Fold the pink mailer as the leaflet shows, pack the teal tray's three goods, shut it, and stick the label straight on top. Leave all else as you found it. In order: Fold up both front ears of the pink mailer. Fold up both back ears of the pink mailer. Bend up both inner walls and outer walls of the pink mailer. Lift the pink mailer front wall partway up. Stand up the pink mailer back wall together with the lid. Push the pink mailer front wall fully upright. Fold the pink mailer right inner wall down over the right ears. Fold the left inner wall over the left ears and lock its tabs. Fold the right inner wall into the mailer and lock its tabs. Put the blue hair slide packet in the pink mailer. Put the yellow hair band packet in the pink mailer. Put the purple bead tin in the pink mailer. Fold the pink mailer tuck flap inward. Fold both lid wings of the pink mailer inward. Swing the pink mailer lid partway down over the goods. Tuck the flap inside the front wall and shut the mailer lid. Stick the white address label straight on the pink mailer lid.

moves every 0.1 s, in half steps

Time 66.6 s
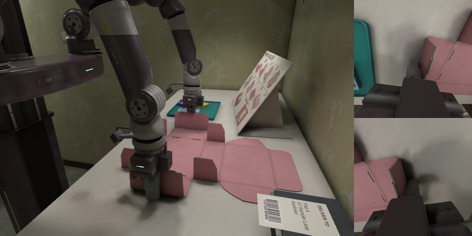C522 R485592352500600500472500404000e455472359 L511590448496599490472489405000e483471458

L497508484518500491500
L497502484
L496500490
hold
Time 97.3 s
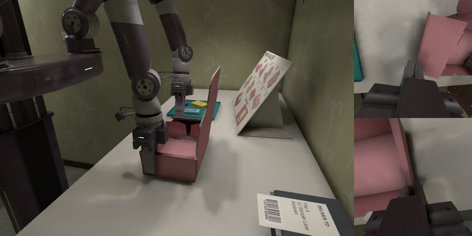C522 R482587374500600498472498404013e457465376 L500577440493597477473476407008e474459459

L494500492474500507540
R500500500 L494508490468500509522
L493508482468500511524
L491502478474500509500
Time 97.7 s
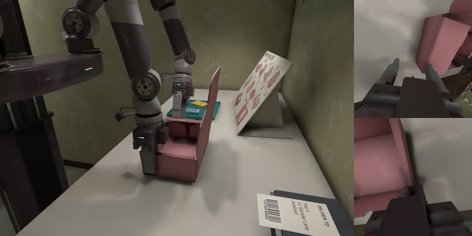C522 R482587374499600498473498404013e457465376 L500577437487590457475456414072e475464465

L491494478482500505494
L487490467494500500500
L486492457506500496481
L484498455520500495500
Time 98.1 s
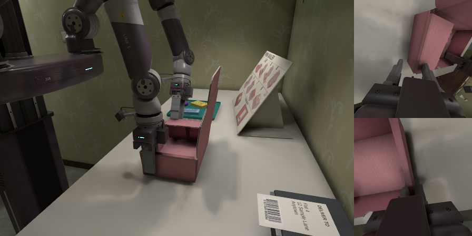C522 R482587374499600498473498404013e457465376 L497576429487588454475452416053e474464462

L486504459530500491494
L491508470536500489500
L493514478536500489494
L496520488536500489500
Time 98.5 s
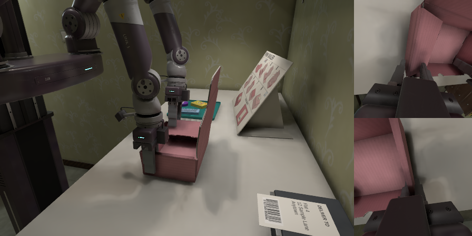C522 R482587374499600498473498404013e457465376 L495578423493597478473477407041e472459448

L498524496536500489500
L500524500532500489500
L500522500524500491500
L498524502514500497497
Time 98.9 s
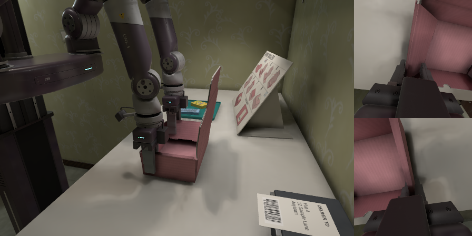C522 R482587374500600498473498404013e457465376 L496583423500600499472499404039e472461437

L498524504506500498496
L500520506
L500518508500500500490
L502510512504498500500
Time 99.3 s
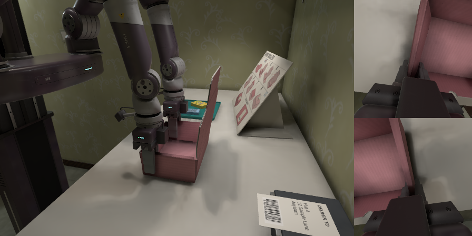C522 R482587374499600498473498404013e457465376 L496587424500600500472500404028e473464436

L501504514506498498497
L502500512
L500498508502500498500
hold
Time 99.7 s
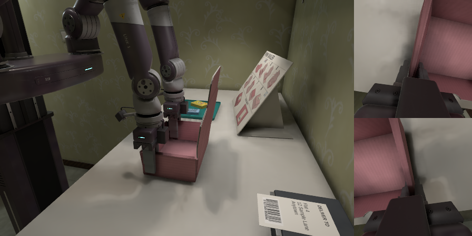C522 R482587374499600498473498404013e457465376 L496587425501600503472503404026e473465436

hold
hold
L500498504502500500474
hold
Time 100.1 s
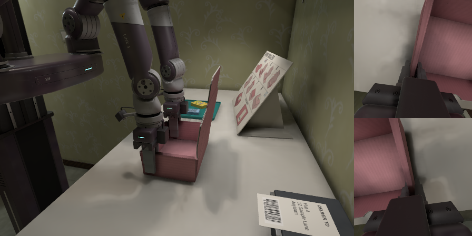C522 R482587374499600498473498404013e457465376 L496588426501600503472503404014e473465436

hold
L498498500
hold
hold
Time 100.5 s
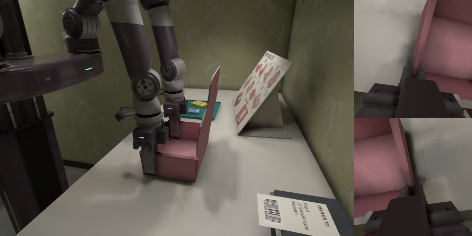C522 R482587374499600498473498404013e457465376 L496588426501600502472503404013e474465437

hold
hold
hold
hold
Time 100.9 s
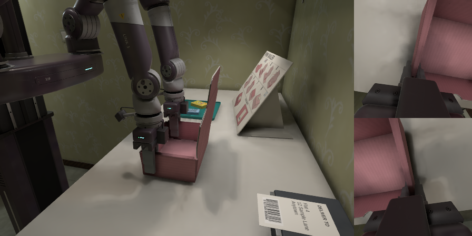C522 R482587374499600498473498404013e457465376 L496588426501600502472502404013e474465437

R500498498496500502521
R502494496496502502524
R502472496
R500450498498500500503
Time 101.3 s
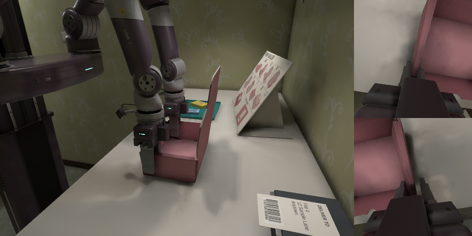C522 R483584373499600497472497404040e456463376 L496587426501600503472503404013e474465436

R498438500
R502436502502500498522
R521440517508494494500
R547448536516488489518
